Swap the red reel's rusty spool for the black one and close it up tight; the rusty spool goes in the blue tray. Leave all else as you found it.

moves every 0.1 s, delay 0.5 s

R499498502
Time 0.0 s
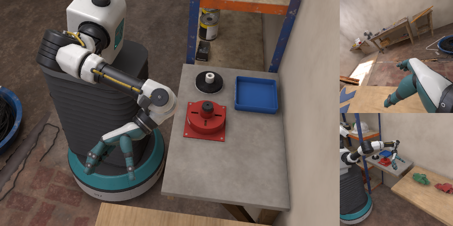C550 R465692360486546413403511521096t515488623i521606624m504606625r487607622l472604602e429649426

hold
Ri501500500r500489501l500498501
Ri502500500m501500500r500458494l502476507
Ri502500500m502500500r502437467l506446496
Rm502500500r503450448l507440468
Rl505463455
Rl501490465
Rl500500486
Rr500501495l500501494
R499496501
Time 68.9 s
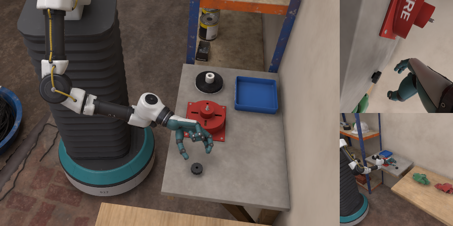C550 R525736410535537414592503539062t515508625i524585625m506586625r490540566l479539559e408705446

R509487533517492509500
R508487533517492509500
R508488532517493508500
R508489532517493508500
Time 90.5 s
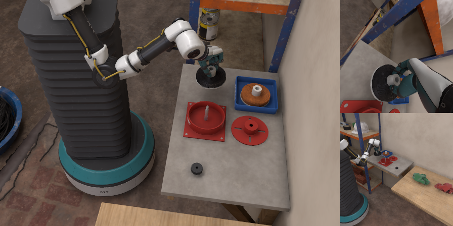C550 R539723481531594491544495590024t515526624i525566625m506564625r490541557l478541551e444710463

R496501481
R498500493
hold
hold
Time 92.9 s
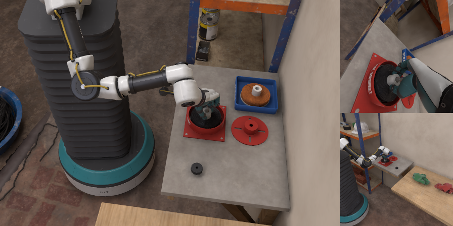C550 R536744453527596491544496590024t516526624i525566625m506564625r490543556l478541551e436702447

R499497501t500497500i500503500m500503500
R499496501t500496499i500505499m500505499
R499492501t500485499i500516499m500517499r500498504l500500503
R498485501t500484500i499517500m500519500r500499504l500499503
R499474501t500489500i499511500m500513500r500498507l501498506
R500465501l500499503
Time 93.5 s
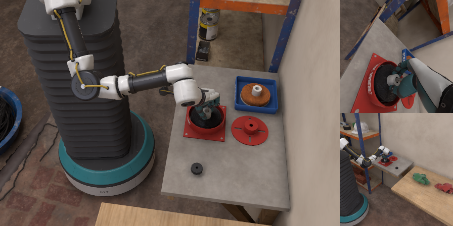C550 R536743453527596491544496590028t515523625i525568626m506566625r490543556l478541551e437702447

R502465501500501500500r500500503l500500503
R504474500500502500500r500500502l500500502
R514484497500504499500t500501500r500500502
R525492495500506498500
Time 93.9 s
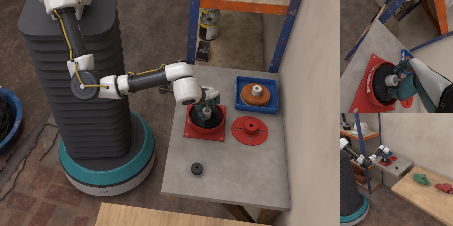C550 R536738453527596491544496590062t515508624i524585625m506585625r490541561l478540555e436700445

R537502492499509498500r500500501l501500501
R544509490499511498500
R547513490499512498500
R548515490498512497500l500499501
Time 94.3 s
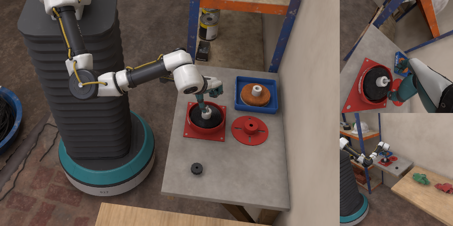C550 R538727453528596490547496588063t515508624i524585625m506585625r490541565l478540558e439696443

R546516490497512497500
R542517491498511497500
R532517493498509497500
R520514496498506497500
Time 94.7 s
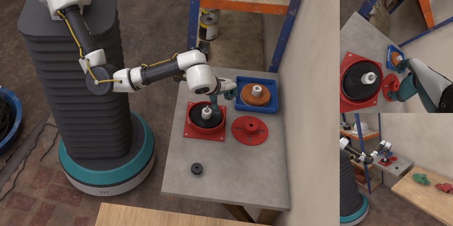C550 R553729449528595487557495582062t515508624i524585625m506585625r490541566l479540559e455699455

R508508498
R501501500499501499500
hold
hold
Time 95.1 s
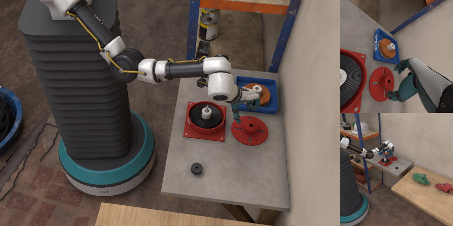C550 R572737444528594481569494572062t515508624i524585625m506585625r490541566l479539560e472691466

R498499501
hold
R498499501
hold
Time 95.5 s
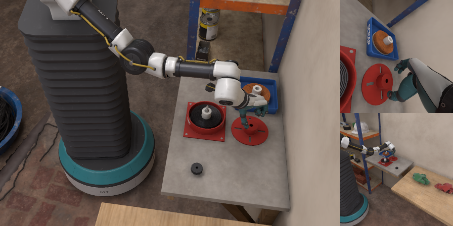C550 R576740443529593479572494569062t515508624i524585625m506585625r490541566l479539560e474690468

R497498501
hold
hold
hold
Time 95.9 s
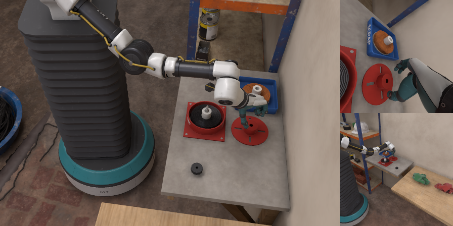C550 R576740443529593478572494569062t515508624i524585625m506585625r490541566l479539560e474690468

R500505501
R500514501
R500518501
R499515501
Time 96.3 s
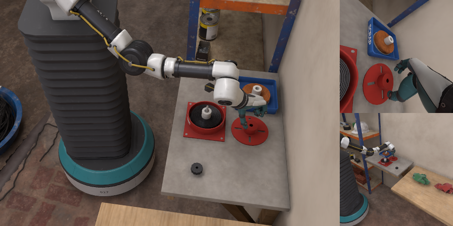C550 R575741443529593478572494569062t515508624i524585625m506585625r490541566l479539560e474691468

R498511501
R497509501500501500500
R498503502
hold
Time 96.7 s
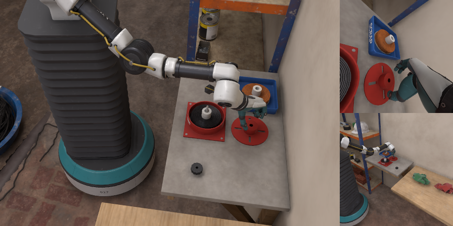C550 R576746443529593478572494569062t515508624i524585625m506585625r490541566l479539560e475689469

hold
hold
hold
hold
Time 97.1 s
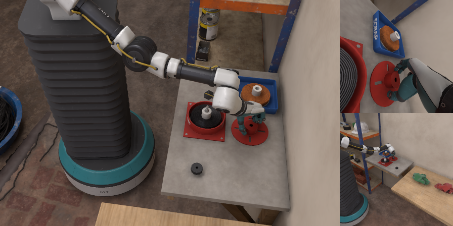C550 R576750443529593478572494569062t515508624i524585625m506585625r490541566l479539560e477688470

hold
R499496501
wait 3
Rt500507500i499493500m500494500
Rt500513500i499487500m500488500
R497498502t500512500i500488500m500488500
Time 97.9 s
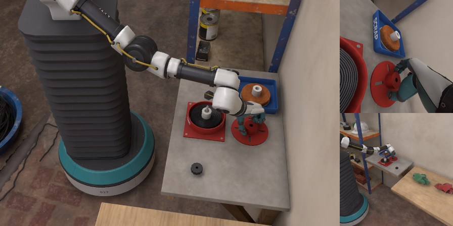C550 R576750443529593478572494569062t515508624i524585625m506585625r490541566l479539560e477687470

Rt500511500i500488500m500488500
Rt500499500i500499500m500498500
R498498501t501514497i499493498m500496498r500500499l500501498
Rt503530492i498487497m500490496r500500497l501500497
Rt504539487i498481495m499484494l501500497
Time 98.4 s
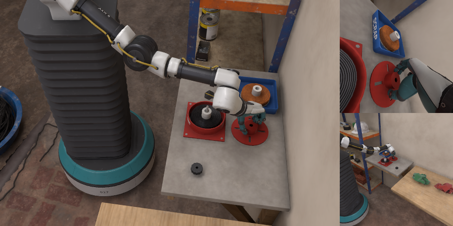C550 R576750443529593478573494569045t515516624i523576625m506577625r490541566l479539560e477688470

R499496502r500500497l501501497
R499491502t504539486i498477494m499481493r500500497l501501497
R498483502
R495470501r500500497l500500498
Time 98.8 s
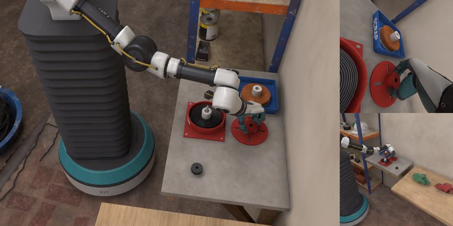C550 R576750443529593478573494569040t515518624i524574625m506573625r490541564l479539558e477688470

R491460502
R484456504m501483494r500501497l500500498
R474459507500499500500
R463466509
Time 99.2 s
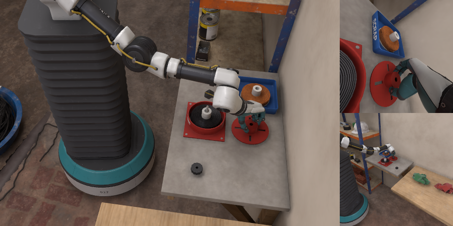C550 R576746443528593478572494569038t515519624i525574625m505572625r490540560l479540554e475689469

R455474512t505539486r499501499l500501499
R449481514
R448486514
R450492513r500501499l500501499
